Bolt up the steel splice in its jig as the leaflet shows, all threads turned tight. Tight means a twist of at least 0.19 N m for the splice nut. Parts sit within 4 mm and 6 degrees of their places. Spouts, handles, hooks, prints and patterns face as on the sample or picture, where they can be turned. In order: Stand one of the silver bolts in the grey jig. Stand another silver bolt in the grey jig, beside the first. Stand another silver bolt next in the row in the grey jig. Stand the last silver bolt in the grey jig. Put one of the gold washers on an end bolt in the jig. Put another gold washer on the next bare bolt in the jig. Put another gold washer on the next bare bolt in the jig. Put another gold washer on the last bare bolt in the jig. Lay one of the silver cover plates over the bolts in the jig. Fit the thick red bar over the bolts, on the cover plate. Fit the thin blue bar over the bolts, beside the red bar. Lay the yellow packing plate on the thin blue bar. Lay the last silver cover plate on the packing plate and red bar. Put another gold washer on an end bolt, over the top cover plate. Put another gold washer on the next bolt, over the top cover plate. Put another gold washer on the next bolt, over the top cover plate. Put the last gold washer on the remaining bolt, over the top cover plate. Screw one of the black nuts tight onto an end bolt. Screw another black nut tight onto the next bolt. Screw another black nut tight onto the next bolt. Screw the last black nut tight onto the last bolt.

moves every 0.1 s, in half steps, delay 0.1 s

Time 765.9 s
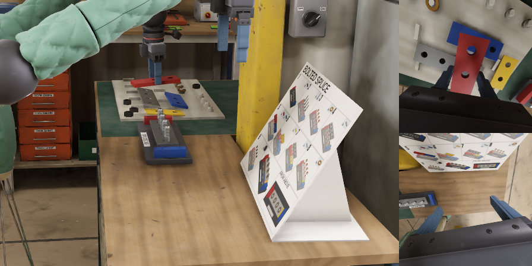C517 R517563585500600500528500404110e411564544 L467623773505600502530500405054e396550876

L503488440500538502500e551504461
L503486440498540500500e551504455
L503488442498538500500e549504455
L503488440500538500500e551506455
L503488440500538502500e553508451
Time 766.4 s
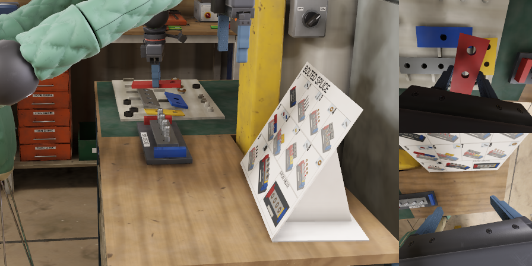C517 R517563584500600500528500404110e411564544 L469621756504600500495500400054e407549867

L505488440500538502500e551508451
L503488442500540500500e547508451
L503488440500540500500e547510451
L503488442500538500500e547512449
L503488442500536502500e547512447
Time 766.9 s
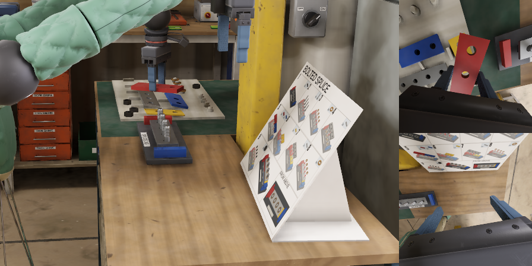C517 R517563584500600500528500404110e411564544 L471620740503600499460501409054e418550855

L503488440500538502500e547512443
L503488440500538500500e543512445
L503488440500540500500e543512443
L503486442500538500500e541512443
L503486442500538500500e541514441
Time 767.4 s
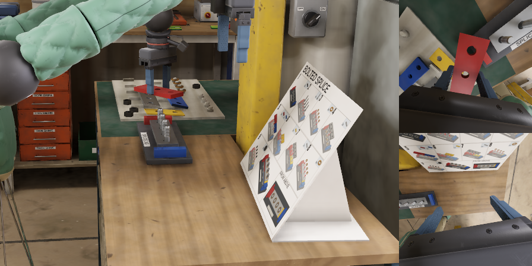C517 R517563584500600500528500404110e411564544 L473619724501600499431500428054e428552843

L503488442500538500500e539516439
L503488442500538502500e539518439
L505488440500540502500e539518435
L505488440500540500500e535514435
L503488442500538498500
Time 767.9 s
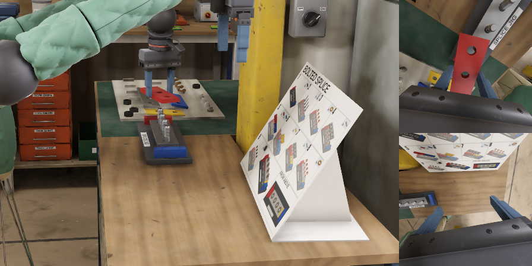C517 R517563584500600500528500404110e411564544 L474617708500600500410499457054e437554829

L501492446502534500500
L501502460502526500500
L500510478500516500500
L498506492
hold
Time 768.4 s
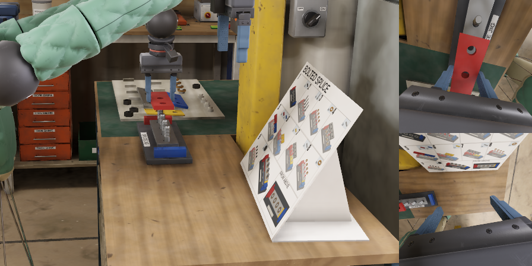C517 R517563584500600500528500404110e411564544 L476618695500600501401500483054e443557818

hold
hold
hold
hold
L500504502
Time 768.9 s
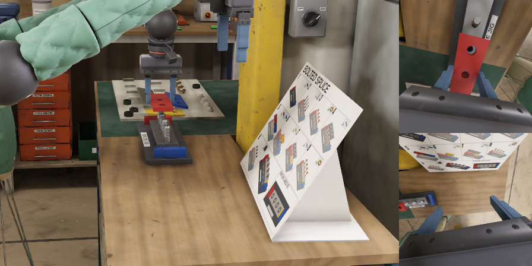C517 R517563584500600500528500404110e411564544 L475619695500600501401500484054e443558817

L500514504
L498520502
L498522502
L498532502
L498538502
